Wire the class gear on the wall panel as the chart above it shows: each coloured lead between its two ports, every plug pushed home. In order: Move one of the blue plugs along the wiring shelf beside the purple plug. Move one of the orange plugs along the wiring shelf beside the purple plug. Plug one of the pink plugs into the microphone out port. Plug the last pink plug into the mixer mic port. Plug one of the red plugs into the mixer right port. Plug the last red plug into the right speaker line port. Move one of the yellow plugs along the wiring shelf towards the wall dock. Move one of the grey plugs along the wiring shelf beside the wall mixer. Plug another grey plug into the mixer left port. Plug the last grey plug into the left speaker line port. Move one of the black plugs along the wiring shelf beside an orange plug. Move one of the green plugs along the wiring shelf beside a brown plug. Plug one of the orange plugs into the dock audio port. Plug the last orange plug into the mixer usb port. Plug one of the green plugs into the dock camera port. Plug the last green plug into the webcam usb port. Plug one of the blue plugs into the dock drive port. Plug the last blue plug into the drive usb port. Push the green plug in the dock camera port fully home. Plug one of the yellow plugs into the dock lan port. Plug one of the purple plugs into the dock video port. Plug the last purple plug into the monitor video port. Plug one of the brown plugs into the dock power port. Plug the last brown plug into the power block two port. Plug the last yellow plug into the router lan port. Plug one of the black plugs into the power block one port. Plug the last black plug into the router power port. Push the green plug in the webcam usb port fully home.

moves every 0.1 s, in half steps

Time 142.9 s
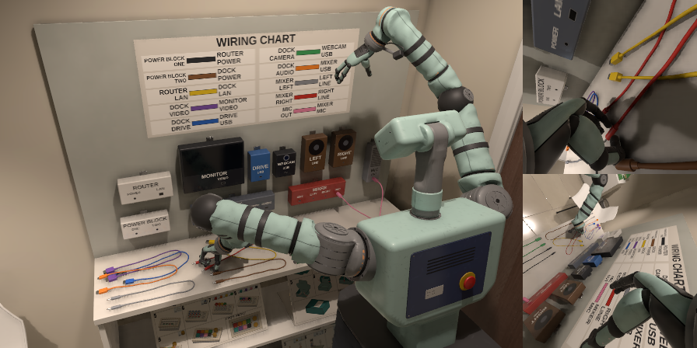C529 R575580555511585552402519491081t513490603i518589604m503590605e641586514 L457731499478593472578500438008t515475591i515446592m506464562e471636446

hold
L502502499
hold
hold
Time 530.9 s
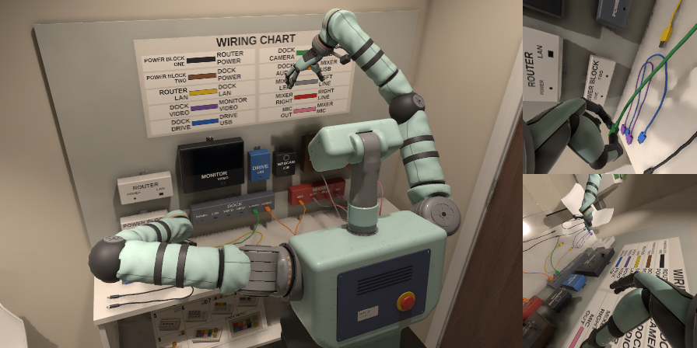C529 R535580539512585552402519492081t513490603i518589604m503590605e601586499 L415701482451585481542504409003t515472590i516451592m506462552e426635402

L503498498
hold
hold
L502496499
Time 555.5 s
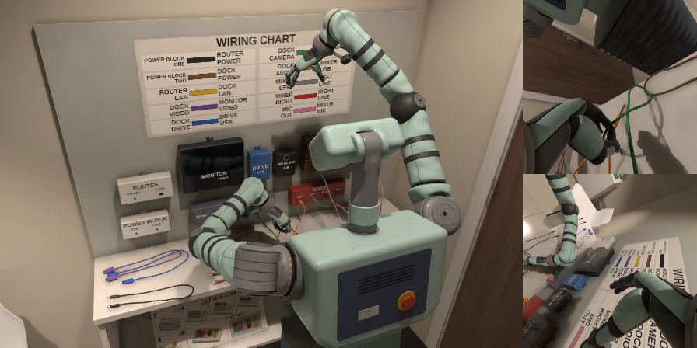C529 R536580540512585552402518492081t513490603i518589604m503590605e601586499 L522712527516594530413500548000t514465591i516458592m505463557e462675464

L483452492500492500500m500500497
L481450494500490500500
L481450494500490500500
L484450494499490498500m500499499
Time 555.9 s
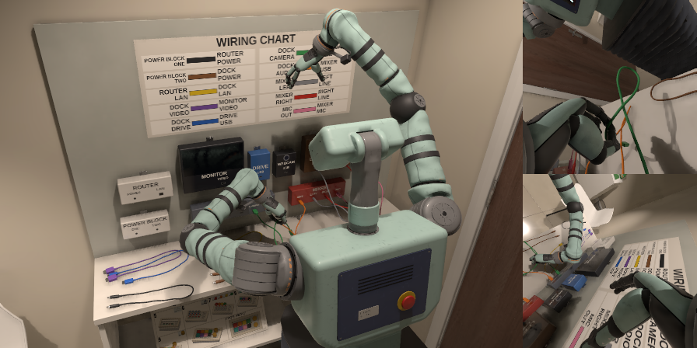C529 R536580540512585552402518492081t513490603i518589604m503590605e601586499 L517700526514594532409499541000t514465591i517458592m505463554e457670462

L487450495499488498500m500499499
L487450495500486500500
L489450498500484500500
L492448498500484500500
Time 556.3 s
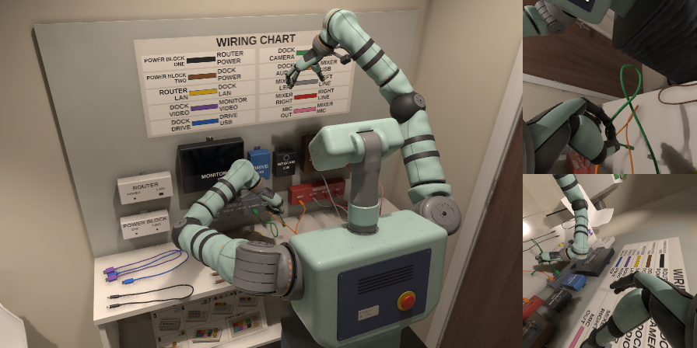C529 R536580540512585552402518492081t513490603i518589604m503590605e601586499 L514690526510594533405500531000t514465591i517458592m505462553e452664461

L492448498500484500500
L494450499500484500500
L496458501500486500500
L497466499500488500500
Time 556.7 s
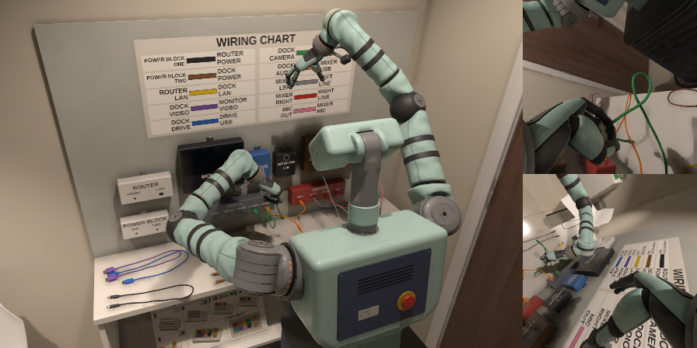C529 R536580540512585552402518492081t513490603i518589604m503590605e601586499 L512681526507594534402500521000t514465591i517458592m505462553e450658460

L499480498
L501492497
hold
hold
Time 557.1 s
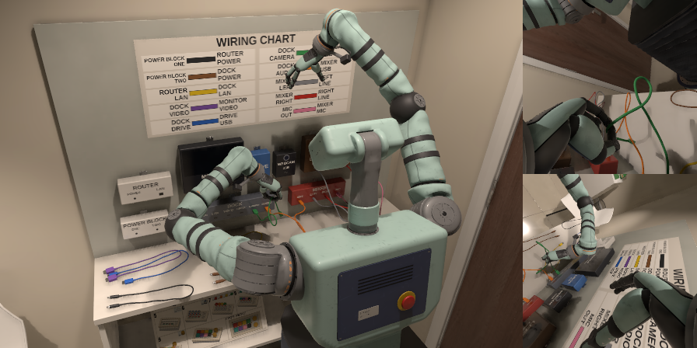C529 R536580540512585552402518492081t513490603i518589604m503590605e601586499 L512677526505594534401500517000t514465591i517458592m505462553e449657460

hold
hold
hold
hold
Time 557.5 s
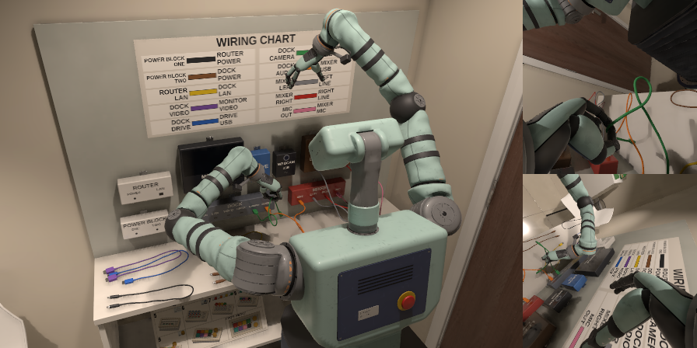C529 R536580540512585552402518492081t513490603i518589604m503590605e601586499 L512677526506594534401500517000t514465591i517458592m505462553e449657460

L499482496500494500500
L497464492502486499500
L493448490503482501500
L492438488503478501500
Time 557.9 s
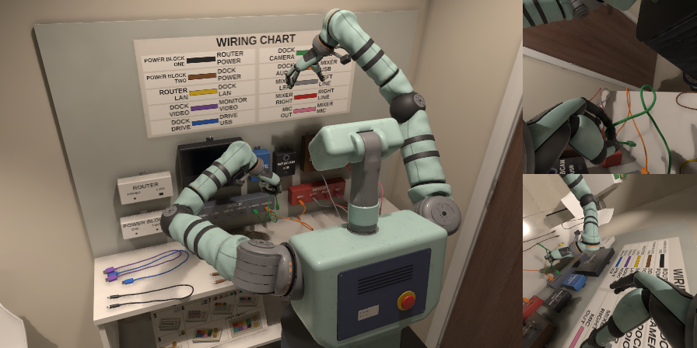C529 R536580540512585552402518492081t513490603i518589604m503590605e601586499 L510669525502594535400499506000t514465591i517458592m505462553e447653458

L489434488503474501500
L485438486503472501500
L480452482503468498500
L475468481503466501500
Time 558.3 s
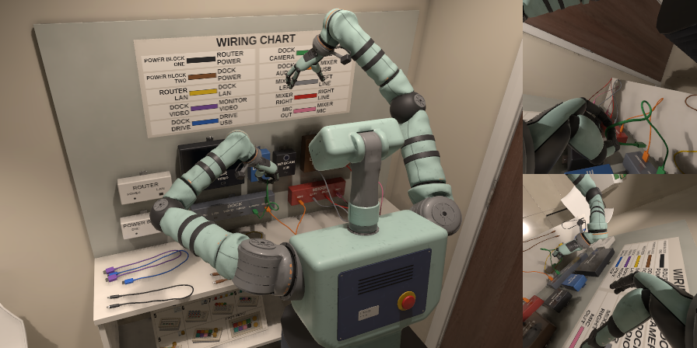C529 R536580540512585552402518492081t513490603i518589604m503590605e601586499 L506658522493593537402500483000t514465591i517458592m505462553e442644454

L470482482501466502500
L468490481501464502500
L468494478501464502500
L468496478501464502500
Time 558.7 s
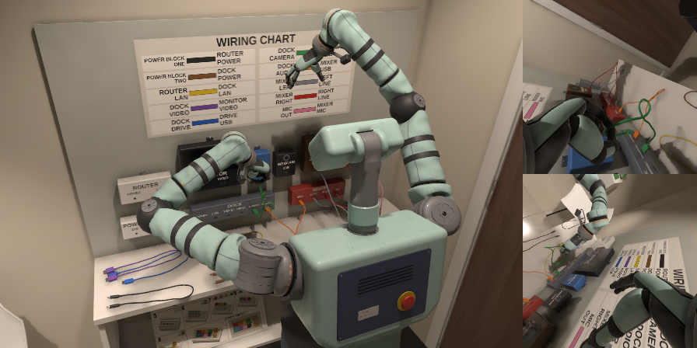C529 R536580540512585552402518492081t513490603i518589604m503590605e601586499 L498656518482592535410499456000t514465591i517458592m505462553e437639446

L468496481501464502500
L468496481501464502500
L469496480501466502500
L469494480501466502500
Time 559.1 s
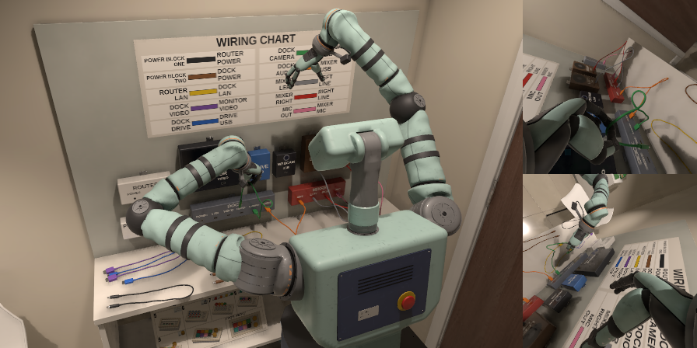C529 R536580540512585552402518492081t513490603i518589604m503590605e601586499 L490656513473592530425499434000t514465591i517458592m505462553e433635439

L468494481501464502500
L466496479501464502500
L466498479501464502500
L465502481501464502500
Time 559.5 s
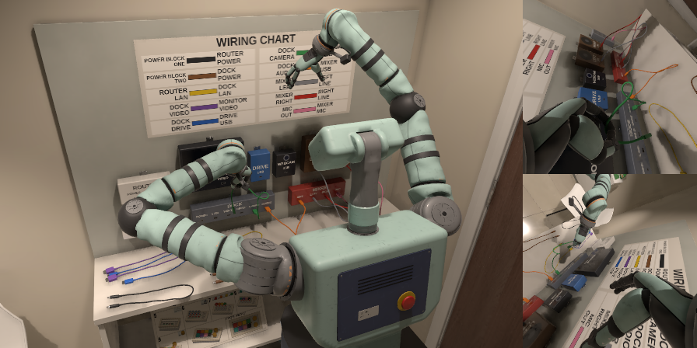C529 R536580539512585552402518492081t513490603i518589604m503590605e601586499 L483656510466591523443499418000t514465591i517458592m505462553e432631433

L462504480501464502500
L459508480501464502500
L458512478500464500500
L455514477498464501500
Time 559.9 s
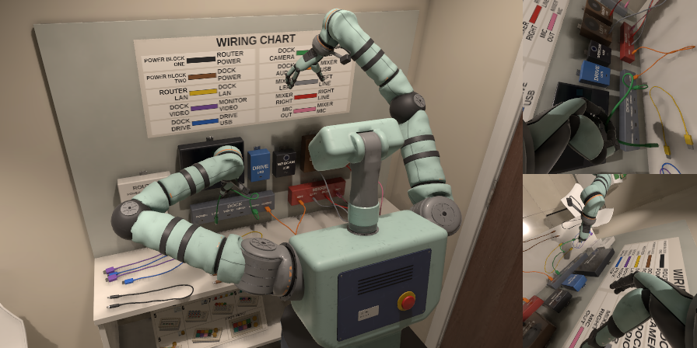C529 R536580539512585552402518492081t513490603i518589604m503590605e601586499 L473659505461591513468500405000t514465591i517458592m505462553e430628427

L454518476499464503500
L451520475501464502500
L450522476500464500500
L450524476498464501500
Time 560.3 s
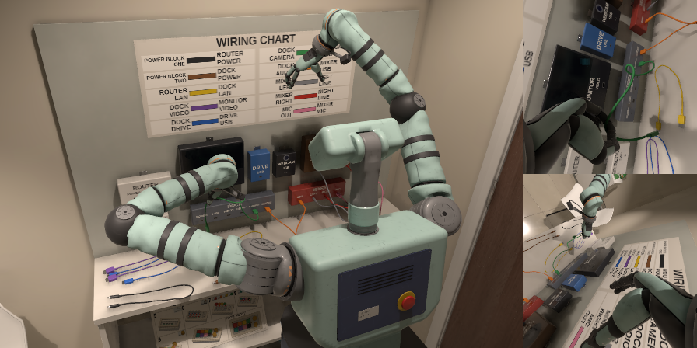C529 R536580539512585552402518492081t513490603i518589604m503590605e601586499 L462664500458591502496500400000t514465591i517458592m505462553e429628421

L451522475498466501500
L453522477498466501500
L458518481501470502500
L467514484501476502500
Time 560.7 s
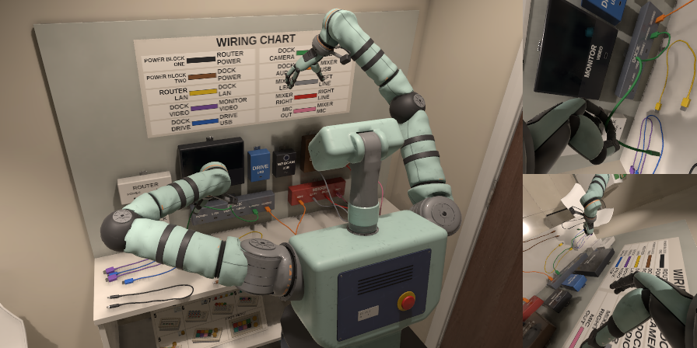C529 R535580539512585552402519492081t513490603i518589604m503590605e601586499 L450670494459591490523500403000t514465591i517458592m505462553e428628417

L475510485498480501500
L482508488498486501500
L491502494501492502500
hold
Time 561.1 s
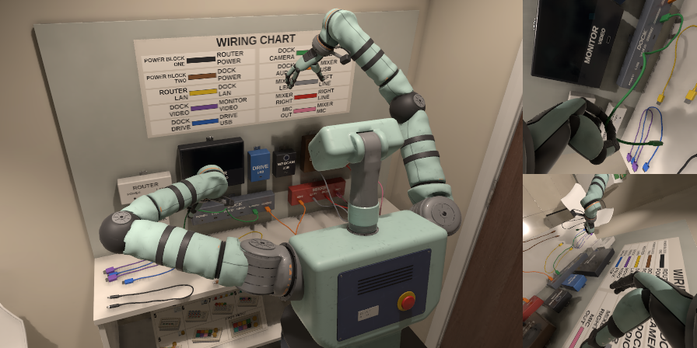C529 R535580539512585552402519492081t513490603i518589604m503590605e601586499 L446672493460591486532500405000t514465591i517458592m505462553e428629415

hold
hold
hold
hold
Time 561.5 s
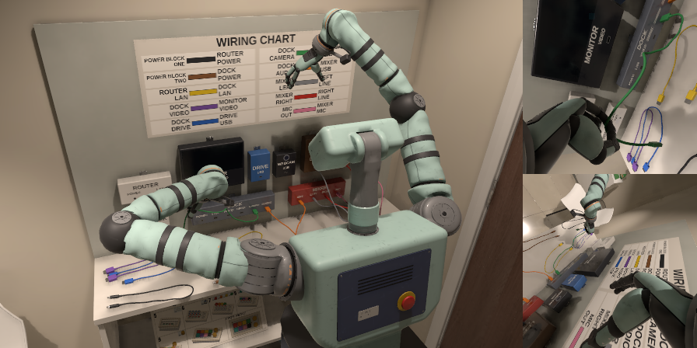C529 R535580539512585552402519492081t513490603i518589604m503590605e601586499 L446672493460590486532500405000t514465591i517458592m505462553e428629416

L504496499
hold
L503496501
hold
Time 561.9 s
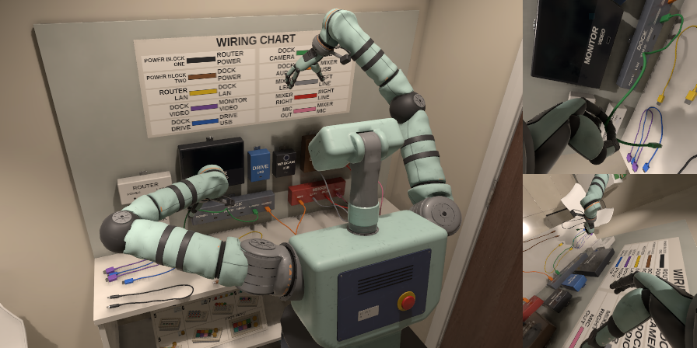C529 R535580539512585552402519492081t513490603i518589604m503590605e601586499 L447672493460590486532500405000t514465591i517458592m505462553e428629416

hold
L494506495
L484516491
L477524487
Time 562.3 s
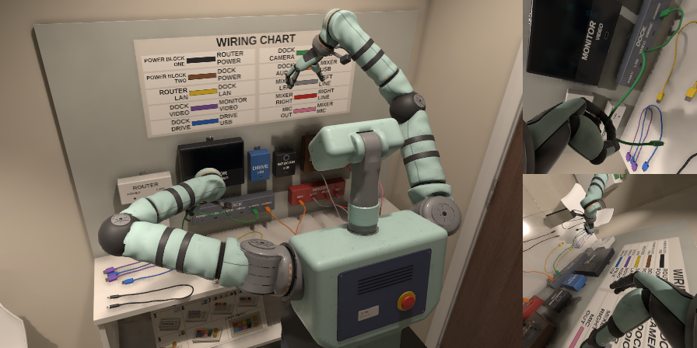C529 R536580539512585552402519492081t513490603i518589604m503590605e601586499 L444675492460591486532500405000t514465591i517458592m505462553e428629414

L474530487500498500500
L473532485
L471532486
L472532488
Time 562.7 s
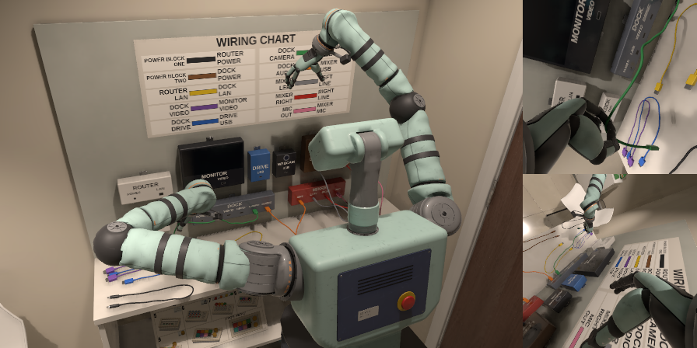C529 R535580539512585552402519492081t513490603i518589604m503590605e601586499 L437683489460591486533500405000t514465591i517458592m505462553e427631409

L475534488502498499500
L477536487
L478536489
L479536490
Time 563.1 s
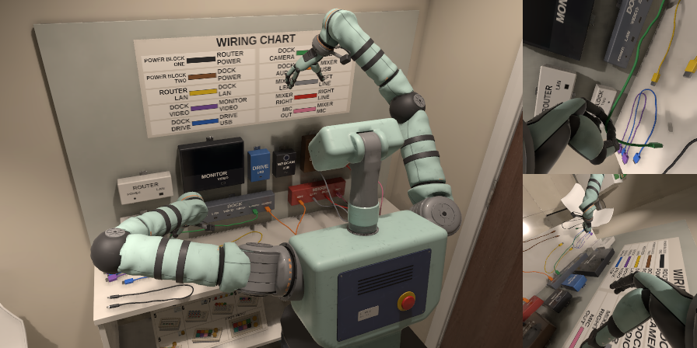C529 R535580539512585552402519492081t513490603i518589604m503590605e601586499 L431692487461591486534500406000t513465591i517458592m505462553e427633405

L480538489500498500500
L480538489
L482538491
L484532491
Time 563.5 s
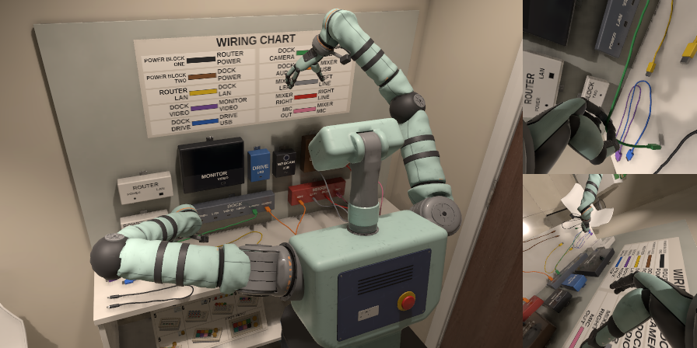C529 R536580540512585552402518492081t513490603i518589604m503590605e601586499 L427701485461591485534500406000t513465591i517458592m505462553e426635404

L487526492
L490520492
L494514495501498502500
L498506497
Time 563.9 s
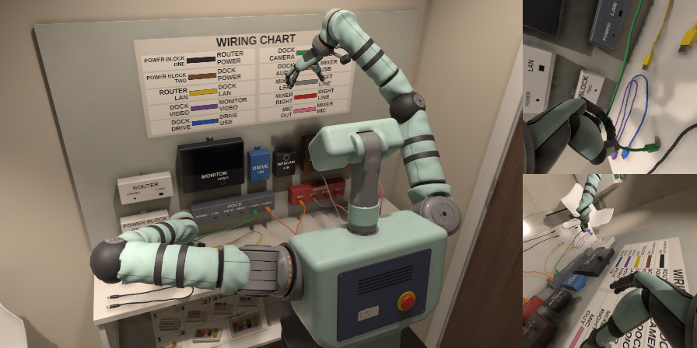C529 R535580539512585552402519492081t513490603i518589604m503590605e601586499 L424705484460591485535500406000t513465591i517458592m505462553e426637403

L502500499500500500500
L502496499
hold
hold
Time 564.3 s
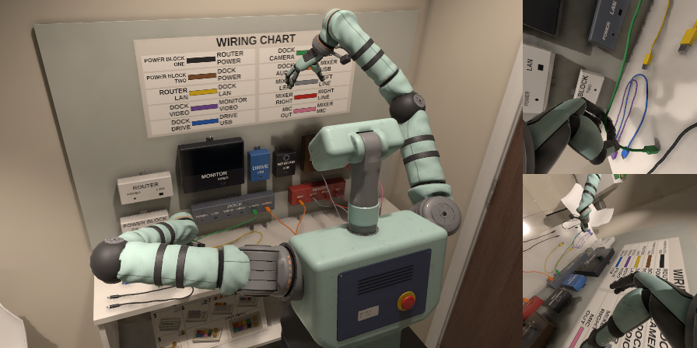C529 R535580539512585552402519492081t513490603i518589604m503590605e601586499 L424706484461591485535500406000t513465591i517458592m505462553e426637403

hold
hold
hold
hold
